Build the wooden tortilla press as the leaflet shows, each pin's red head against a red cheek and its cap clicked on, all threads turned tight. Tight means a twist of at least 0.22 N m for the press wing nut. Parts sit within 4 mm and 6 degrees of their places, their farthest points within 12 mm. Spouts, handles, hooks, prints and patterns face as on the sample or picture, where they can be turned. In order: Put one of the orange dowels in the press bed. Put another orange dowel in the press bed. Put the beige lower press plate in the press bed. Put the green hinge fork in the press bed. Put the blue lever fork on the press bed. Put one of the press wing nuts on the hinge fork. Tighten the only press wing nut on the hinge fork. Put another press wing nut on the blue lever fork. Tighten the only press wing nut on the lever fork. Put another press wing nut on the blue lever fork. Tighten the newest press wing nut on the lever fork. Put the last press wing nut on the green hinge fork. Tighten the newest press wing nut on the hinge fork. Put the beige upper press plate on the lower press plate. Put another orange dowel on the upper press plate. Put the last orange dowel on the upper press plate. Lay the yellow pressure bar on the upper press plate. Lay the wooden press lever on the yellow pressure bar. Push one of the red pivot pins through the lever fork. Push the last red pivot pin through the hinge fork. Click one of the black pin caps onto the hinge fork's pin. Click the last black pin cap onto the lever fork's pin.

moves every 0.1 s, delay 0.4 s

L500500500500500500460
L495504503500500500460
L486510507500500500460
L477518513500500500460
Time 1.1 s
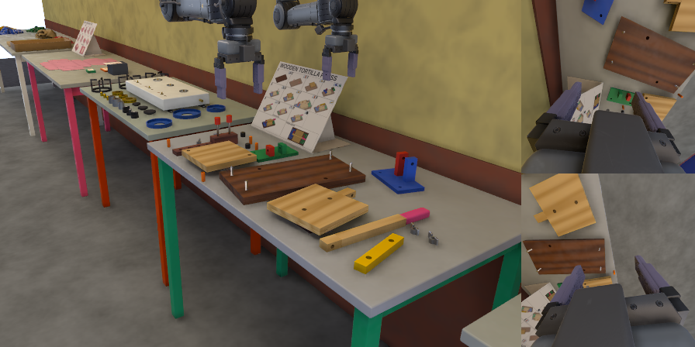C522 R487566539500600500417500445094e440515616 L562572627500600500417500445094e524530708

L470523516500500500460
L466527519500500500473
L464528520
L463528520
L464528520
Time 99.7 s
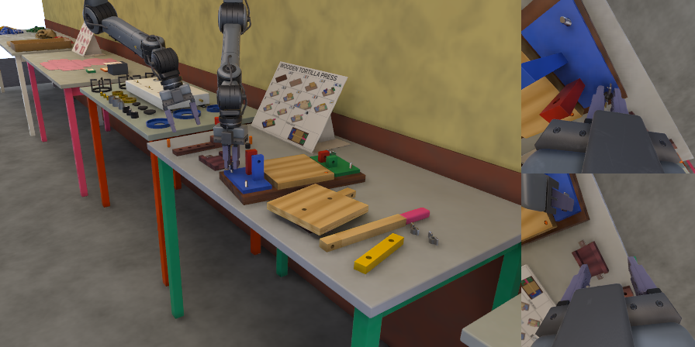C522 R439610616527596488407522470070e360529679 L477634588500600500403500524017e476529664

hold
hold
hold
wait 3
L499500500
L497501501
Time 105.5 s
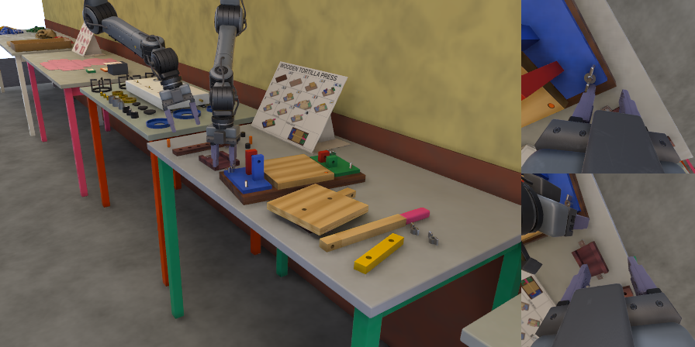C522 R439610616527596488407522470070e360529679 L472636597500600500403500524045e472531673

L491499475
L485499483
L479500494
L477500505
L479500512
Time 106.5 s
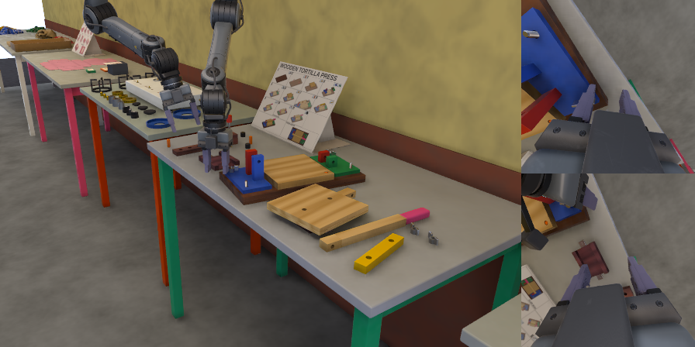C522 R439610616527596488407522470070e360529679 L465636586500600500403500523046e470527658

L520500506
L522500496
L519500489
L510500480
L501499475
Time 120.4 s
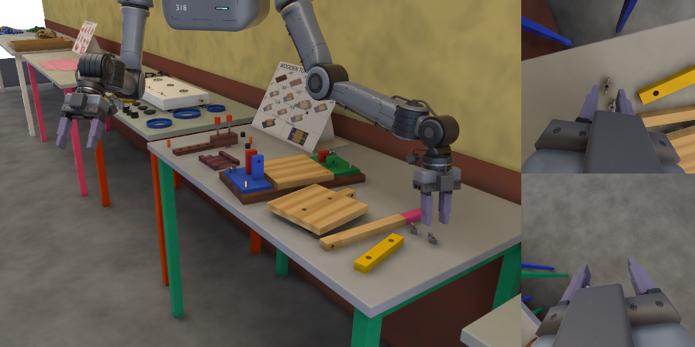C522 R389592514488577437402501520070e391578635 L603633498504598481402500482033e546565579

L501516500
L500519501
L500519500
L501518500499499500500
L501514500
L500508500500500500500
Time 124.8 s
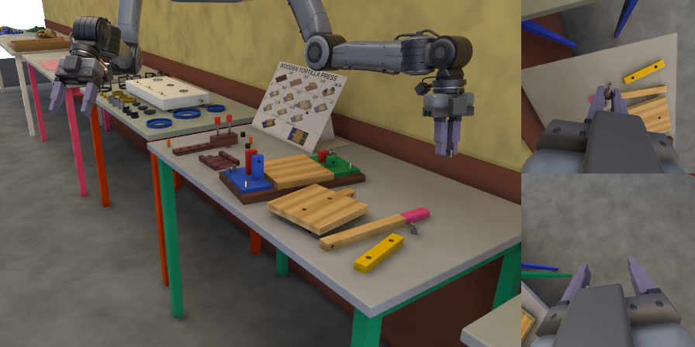C522 R389570514488577437402501520070e391557634 L603589498504598481402500482017e544545578

hold
L495501503500499500500
L486503508500497500500
L475505514500494500500
L465507519500492500500
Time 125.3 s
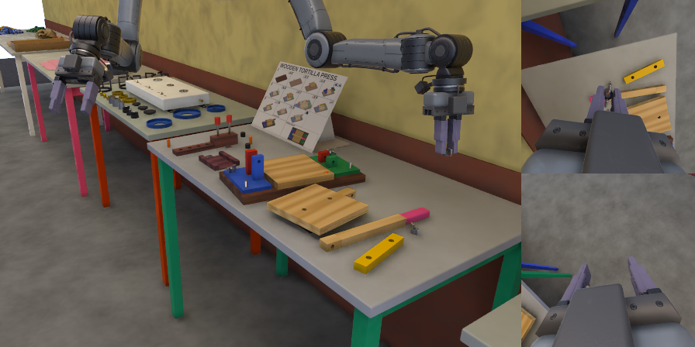C522 R389570514488577437402501520070e391555635 L603588498504598481402500482017e544543578

L459509522500491500500
L457509524501491501500
L457509524501491501500
L457508524500490500500
L457509524500490500500
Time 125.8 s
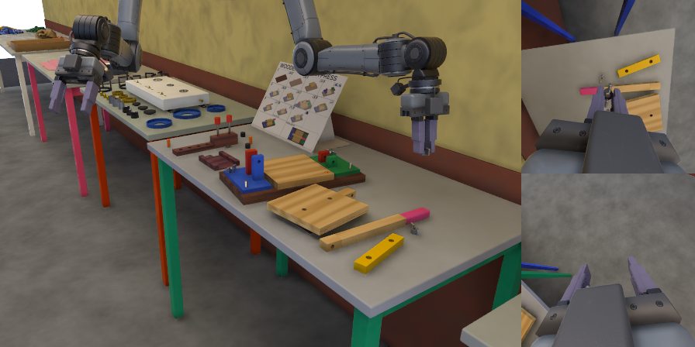C522 R389570514488577437402501520070e391555635 L590591505506598481404501472017e536550586

L457509524500491500500
L457509523500491500500
L457509524500490501500
L457509524500490501500
L456509524501491500500
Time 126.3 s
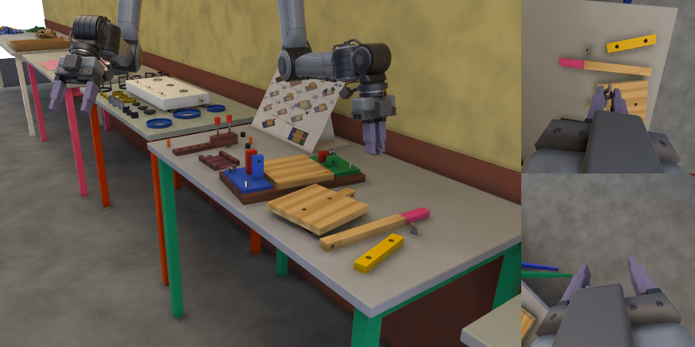C522 R389570514488577437402501520070e391555635 L566596518509598482411500454017e526558607

L456508524501491500500
L457508523500490501500
L457509523500490501500
L457509524500490500500
L457508524500490500500
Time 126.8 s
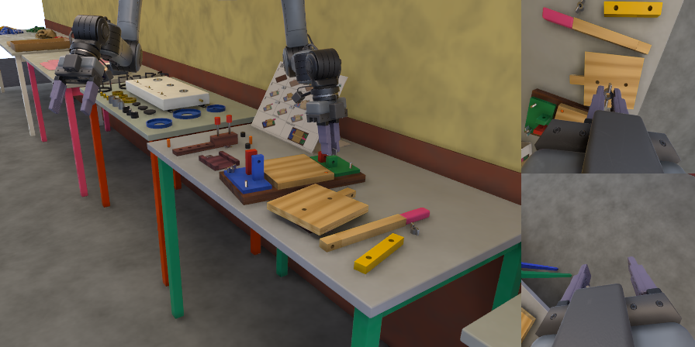C522 R389570514488577437402501520070e391555635 L541601532513598485421501439017e529558628

L457508523500491500500
L456508523500491501500
L456508523500490501500
L458511522500491500500
L462517520501492500500
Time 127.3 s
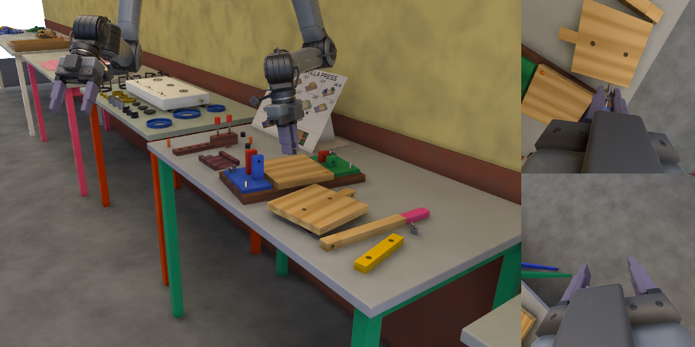C522 R389570514488577437402501520070e391555635 L517606546515598487434500425017e545553634

L468525516501493500500
L476532511500495500500
L487533506499497501500
L495528503
L499520501500500500500
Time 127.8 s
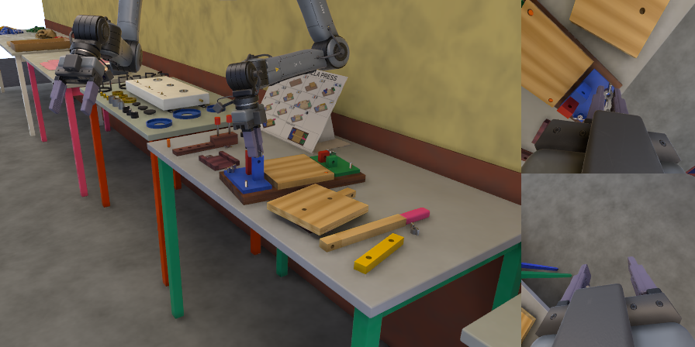C522 R389570514487577437402501520070e391555635 L494613559517598490448501414017e552552622

hold
L500501499
hold
R500500500
L500501499
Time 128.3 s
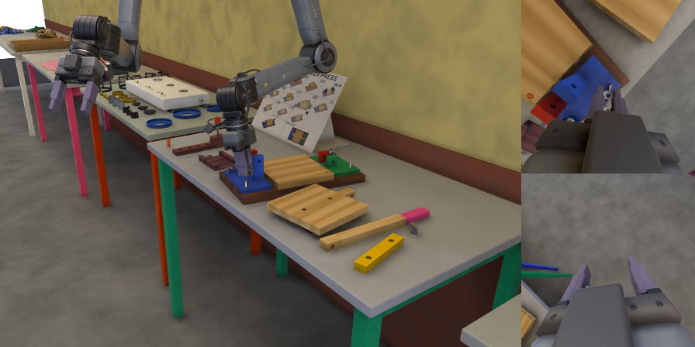C522 R389570515487577437402501520070e391555635 L489628561517598491452500412017e544555624

L500504499
L500506499
L500506500
L500504500
L500503500
L500504500
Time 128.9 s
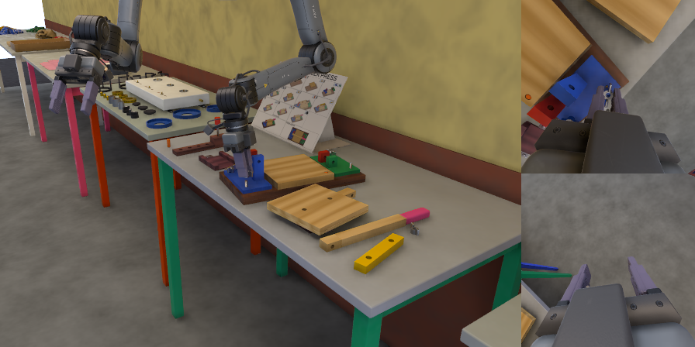C522 R389570514488577437402501520070e391555635 L489629561517598491452500413017e543555624

L500506500
L500507500
L500507500
L500506500
L500503500
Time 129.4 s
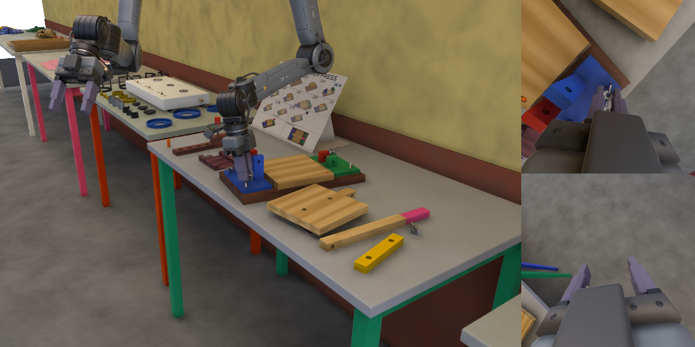C522 R389570514488577437402501520070e391555635 L489631561517598491451500413017e541556625

hold
hold
hold
hold
L500500499
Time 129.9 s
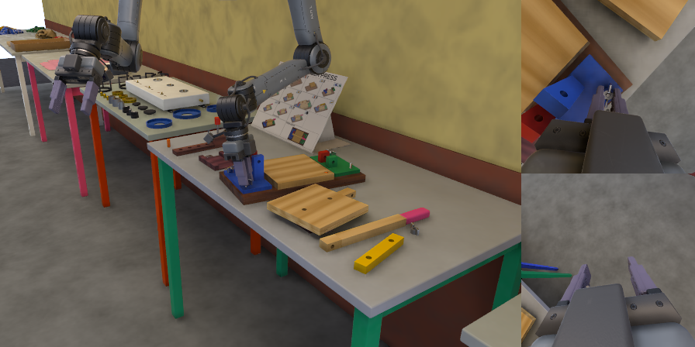C522 R389570514488577437402501520070e391555635 L489635561517598491451500413017e539556626

hold
hold
L501500498500500500529
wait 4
L499500501
L499500500501500502500
L498501498504499507500
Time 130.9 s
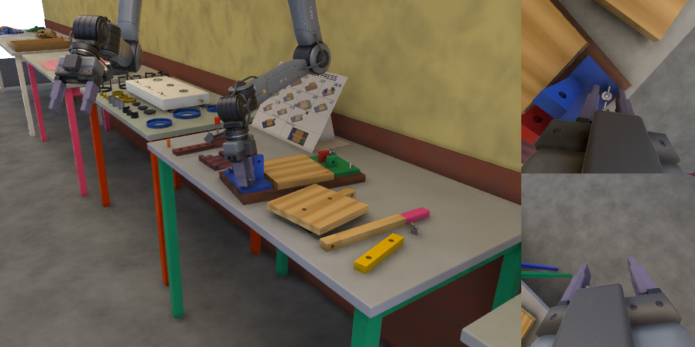C522 R389570514488577437402501520070e391555635 L489635560517598491451500413039e539556626

L497502497506499510500
L498503497506499511500
L504502495504500509500
L513501492502500505500
L515500486
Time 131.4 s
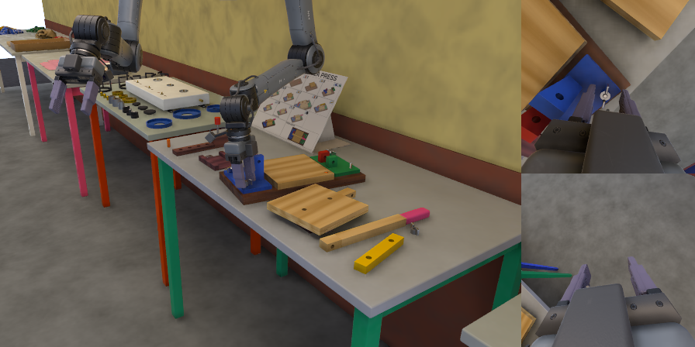C522 R389570514488577437402501520070e391555635 L489635560510599495452500412046e535557631

L507500479
L496500478
L488499482
L483499488
L478499498
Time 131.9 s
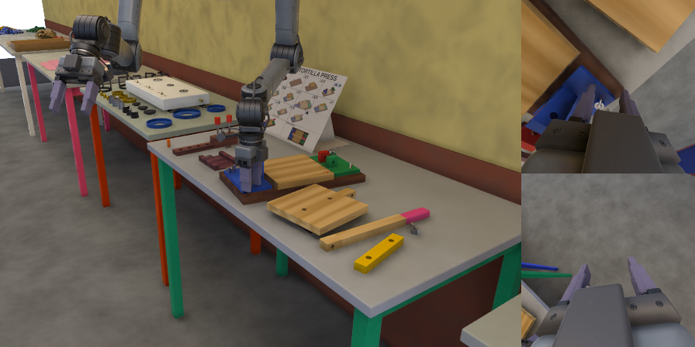C522 R389570514488577437402501520070e391555635 L493636555499600500453500412046e520557638

L477500508
L477500513
L482500516
L493500520
L504500521
